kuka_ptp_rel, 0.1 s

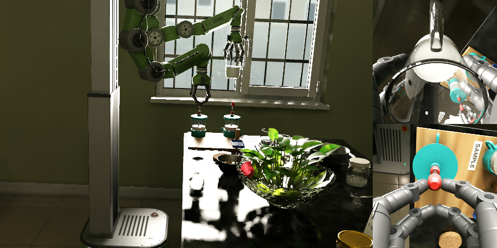R joints -36 -13 35 90 120 147 148, 373 8 957, 0 -1 -100, 99 13 0, 12, tips 18 -14 146, 18 14 146, -18 5 143, -18 -6 143. L joints 11 10 84 21 115 154 -136, 562 293 1161, 0 0 -100, 50 -87 0, 65, tips 20 42 146, 18 -39 146, -18 -40 146, -18 43 146. Torso joints 847. Base. Camera 283 -2035 1354, 1 97 -24, 100 0 4

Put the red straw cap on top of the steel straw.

R: GRIP(12.7)
R: SET_thumb({thumb_x 0.0, thumb_y -2.7, thumb_z 0.7})
R: SET_index({index_x 0.0, index_y 3.2, index_z 1.1})
R: SET_middle({middle_x 0.0, middle_y 2.2, middle_z 0.7})
R: SET_ring({ring_x 0.0, ring_y -2.2, ring_z 0.7})
L: GRIP(50.3)
